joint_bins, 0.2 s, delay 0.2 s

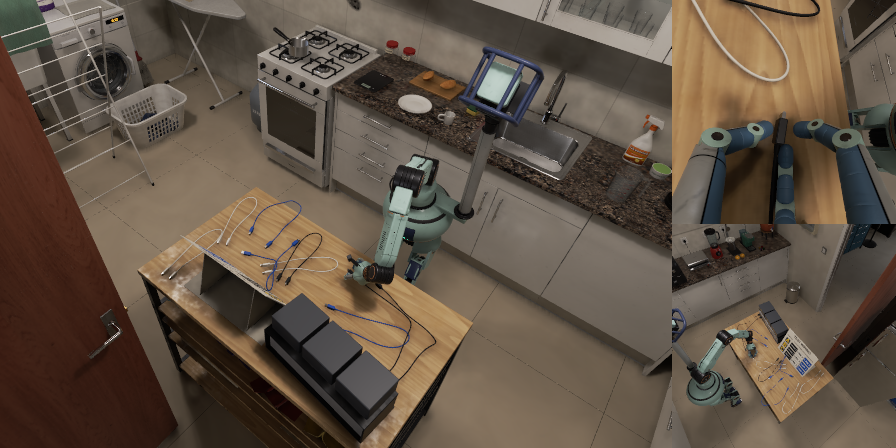R joints -17 47 91 145 -70 64, 445 9 21, -26 -61 -75, -91 41 -1, 24, tips 0 -23 145, 18 10 145, -14 10 144. Torso joints 291. Base. Camera 1502 632 1574, -57 -40 -72, -62 78 6

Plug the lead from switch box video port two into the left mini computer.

128 128 128 128 128 128 52 128 121 131 137 133 133 118 133 133 128 128 128 128
